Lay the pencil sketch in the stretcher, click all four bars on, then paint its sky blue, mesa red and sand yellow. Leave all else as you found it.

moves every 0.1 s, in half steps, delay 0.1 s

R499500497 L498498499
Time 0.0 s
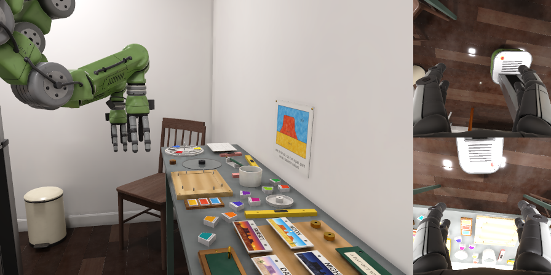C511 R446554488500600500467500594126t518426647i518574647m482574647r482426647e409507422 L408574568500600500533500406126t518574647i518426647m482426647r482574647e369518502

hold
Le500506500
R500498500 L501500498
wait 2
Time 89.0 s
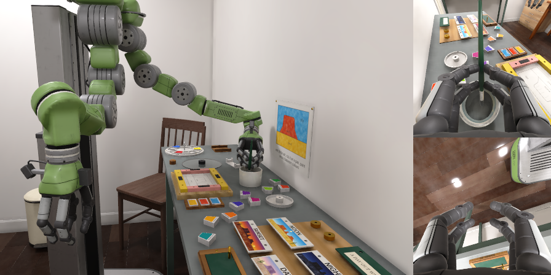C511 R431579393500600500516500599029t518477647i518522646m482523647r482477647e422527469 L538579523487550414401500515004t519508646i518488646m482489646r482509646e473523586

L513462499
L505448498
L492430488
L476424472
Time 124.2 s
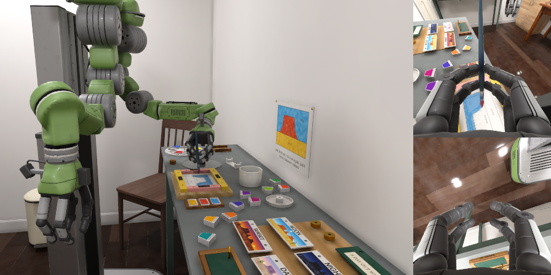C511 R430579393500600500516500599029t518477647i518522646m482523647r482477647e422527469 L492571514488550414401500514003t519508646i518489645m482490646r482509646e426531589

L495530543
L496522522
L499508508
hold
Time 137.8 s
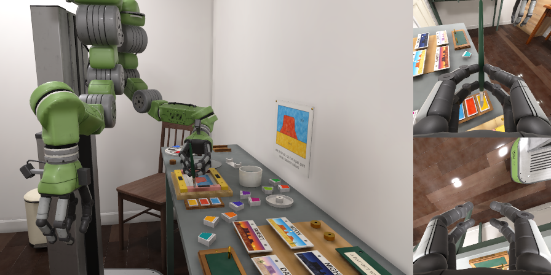C511 R430579393500600500516500599029t518477647i518522646m482523647r482477647e422527469 L489573475487550414401500515003t519508646i518489646m482489646r482509646e437530576

L494508498
L497500501500500500500
hold
L499500502
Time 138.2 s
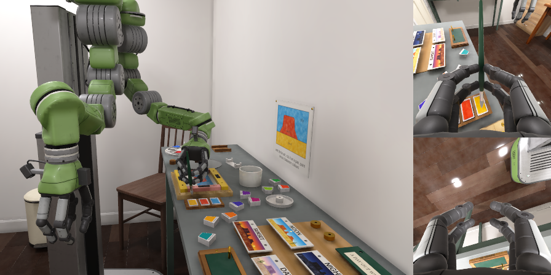C511 R430579393500600500516500599029t518477647i518522646m482523647r482477647e422527469 L487576473487550414401500515003t519508646i518489646m482489646r482509646e437531576

L499512502t499475485i501538474m501535478r501465477
L499524502
L499526502
L499520502
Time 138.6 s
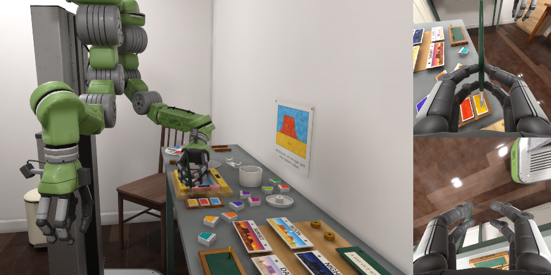C511 R430579393500600500516500599029t518477647i518522646m482523647r482477647e422527469 L487579473487550414401500515003t519508646i518489646m482489646r482509646e437531575

L498510493
L503502482
L503500475
L502500477
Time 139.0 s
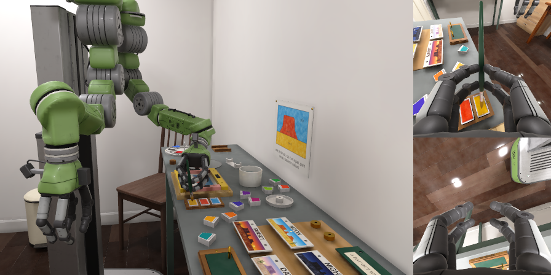C511 R430579394500600500516500599029t518477647i518522646m482523647r482477647e422527469 L488581472487550414401500515003t519508646i518489646m482489646r482509646e439532574

L500500496
L496500516
L494500528
L492500527
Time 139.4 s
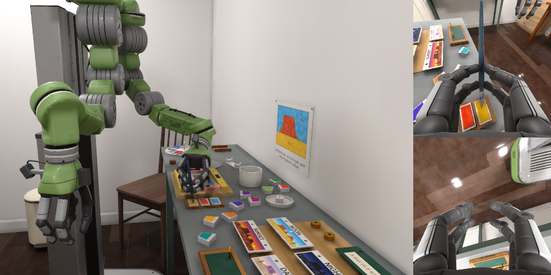C511 R430579393500600500516500599029t518477647i518522646m482523647r482477647e422527469 L488581470487550415401500515003t519508646i518489646m482489646r482509646e440531573

L497502509
L500502489
L504500478
L504496478
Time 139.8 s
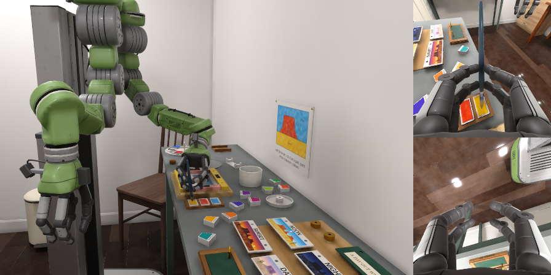C511 R430579394500600500516500599029t518477647i518522646m482523647r482477647e422527469 L488581471487550414401500515003t519508646i518489646m482489646r482509646e439532573

L502476494
L497456518
L495444554
L495450583
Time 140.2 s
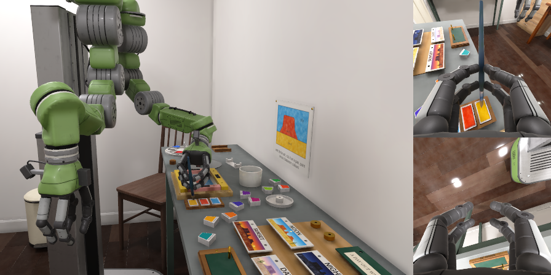C511 R431579393500600500516500599029t518477647i518522646m482523647r482477647e422527469 L489577470487550415401500515003t519508646i518489646m482489646r482509646e439530573

L491468603
L491488610
L492498612
L492500612
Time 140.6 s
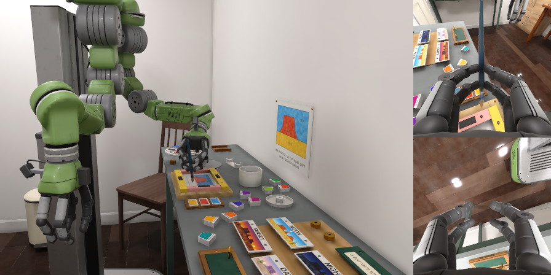C511 R430579394500600500516500599029t518477647i518522646m482523647r482477647e422527469 L487571490488550414401500515003t519508646i518489646m482489646r482509646e430530584

L492500612
L492502612
L493506611
L494512602
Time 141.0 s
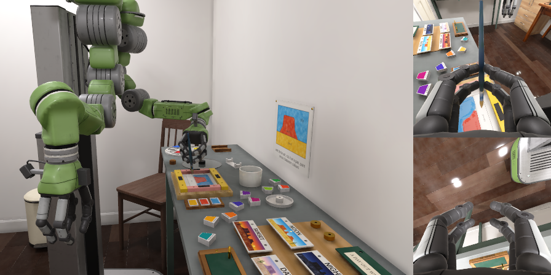C511 R430579393500600500516500599029t518477647i518522646m482523647r482477647e422527469 L486571513487550414401500515003t519508646i518489646m482489646r482509646e421530590

L494524579
L496532552
L497524525
L499510508
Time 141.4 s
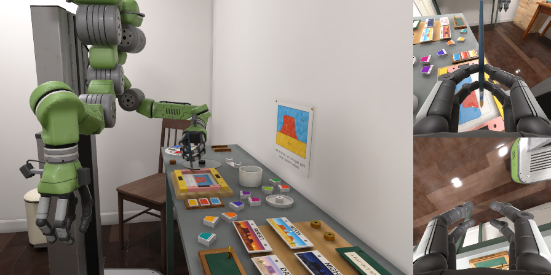C511 R430579394500600500516500599029t518477647i518522646m482523647r482477647e422527469 L485575529487550414401500515003t519508646i518489646m482489646r482509646e418530592

hold
hold
L499506502
L499512504
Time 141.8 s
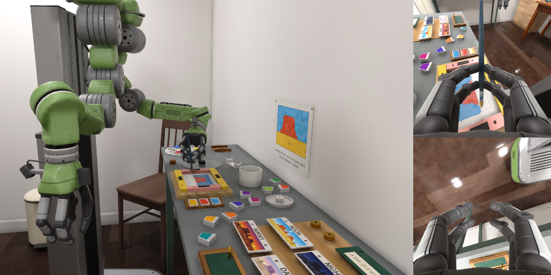C511 R430579393500600500516500599029t518477647i518522646m482523647r482477647e422527469 L485576530487550414401500515003t519508646i518489646m482489646r482509646e418530592

L499516504
L495514502
L487508500
L477502498
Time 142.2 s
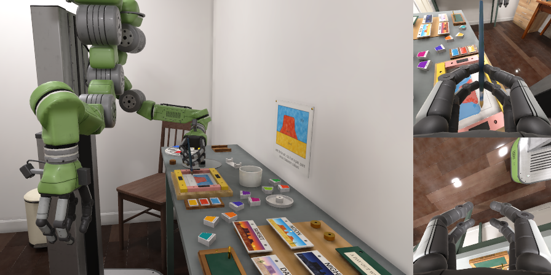C511 R430579393500600500516500599029t518477647i518522646m482523647r482477647e422527469 L485579530487550414401500515003t519508646i518489646m482489646r482509646e418531592

L468500499
L470500500
L483502487
L499502474
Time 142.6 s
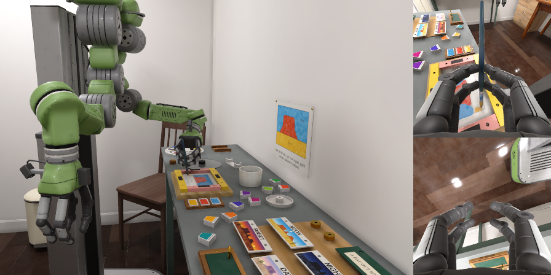C511 R430579393500600500516500599029t518477647i518522646m482523647r482477647e422527469 L480579529487551415401500515003t519508646i518489646m482489646r482509646e413530592

L508500460
L512500451
L513500443
L512500438
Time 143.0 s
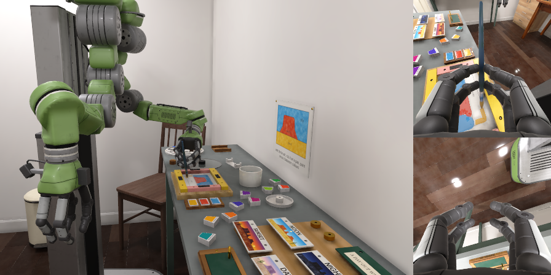C511 R430579394500600500516500599029t518477647i518522646m482523647r482477647e422527469 L481579522487551415401500515003t519508646i518489646m482489646r482509646e416531592

L511500436
L510500438
L509500441
L509500446
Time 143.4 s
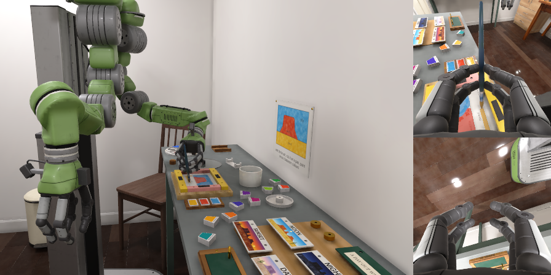C511 R430579394500600500516500599029t518477647i518522646m482523647r482477647e422527469 L483579508487551415401500515003t519508646i518489646m482490646r482509646e422532590

L507500458
L505500470
L512500490
L522500504
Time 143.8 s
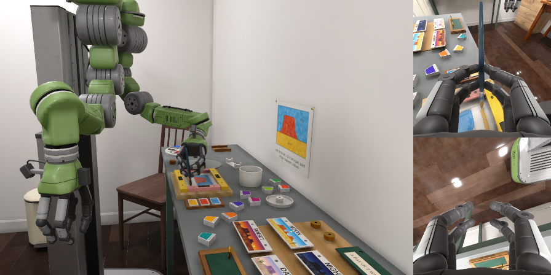C511 R430579393500600500516500599029t518477647i518522646m482523647r482477647e422527469 L485580499487551415401500515003t519508646i518489646m482490646r482509646e426532587

L529500509
L529500509
L515500518
L500500530
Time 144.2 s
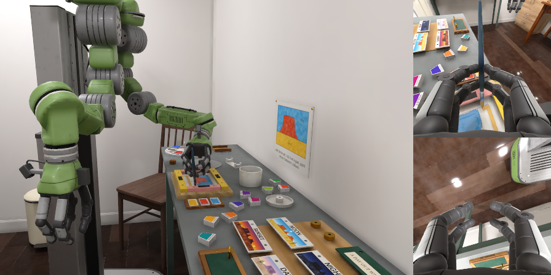C511 R430579393500600500516500599029t518477647i518522646m482523647r482477647e422527469 L490579499487550415401500515003t519508646i518489646m482490646r482509646e430532585

L488502545
L486502555
L485502563
L486502567
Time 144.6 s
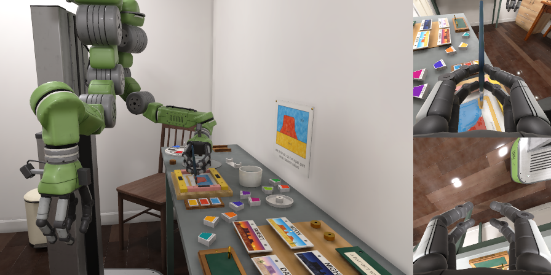C511 R430579393500600500516500599029t518477647i518522646m482523647r482477647e422527469 L490579507487550414401500515003t519508646i518489646m482489646r482509646e427532588

L485502569
L486502567
L484502565
L486502561
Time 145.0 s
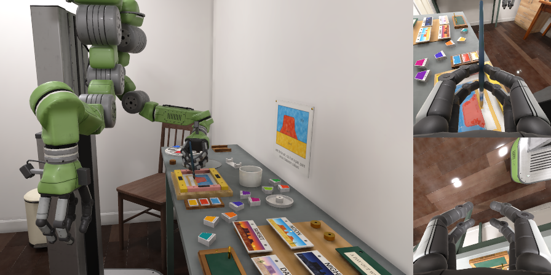C511 R430579393500600500516500599029t518477647i518522646m482523647r482477647e422527469 L487579520487550414401500515003t519508646i518489646m482489646r482509646e422532591

L488502549
L491502535
L487502517
L482502502
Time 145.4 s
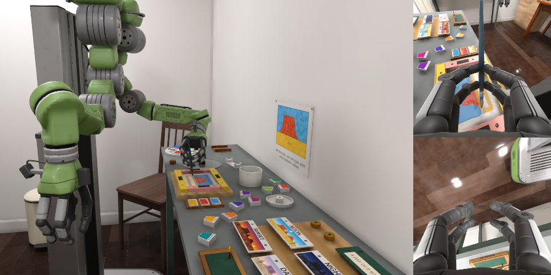C511 R430579393500600500516500599029t518477647i518522646m482523647r482477647e422527469 L485579529487550414401500515003t519508646i518489646m482489646r482509646e418531592

L488502487
L499500474t500474484r500466478
L506500462
L509500452
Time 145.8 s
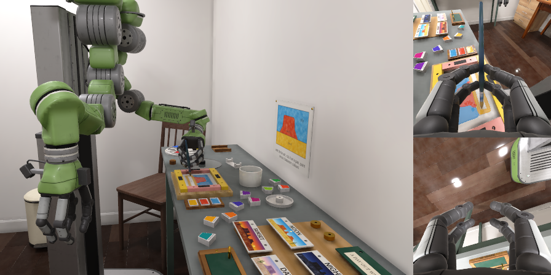C511 R430579394500600500516500599029t518477647i518522646m482523647r482477647e422527469 L483579527487551415401500515003t519508646i518489646m482490646r482509646e417531592

L510500444
L512500440
L512500440
L512500440
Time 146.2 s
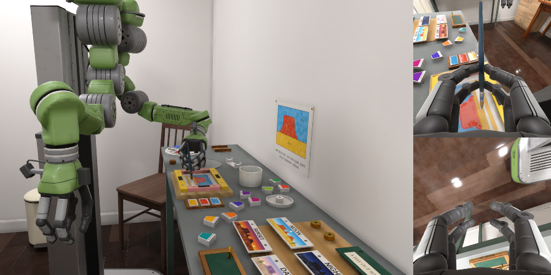C511 R430579394500600500516500599029t518477647i518522646m482523647r482477647e422527469 L486580515487551415401500515003t519508646i518489646m482490646r482509646e422532590

L510498444
L508498450
L508500460
L506500472
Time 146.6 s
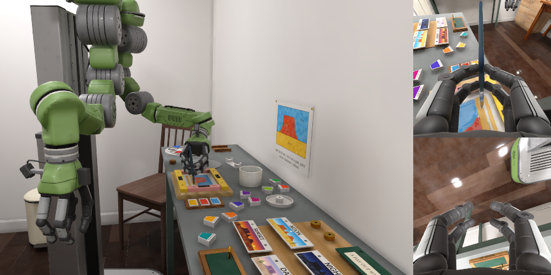C511 R430579393500600500516500599029t518477647i518522646m482523647r482477647e422527469 L488579503487551415401500515003t519508646i518489646m482490646r482509646e427532587

L495500485
L482500496
L482500513
L488500527
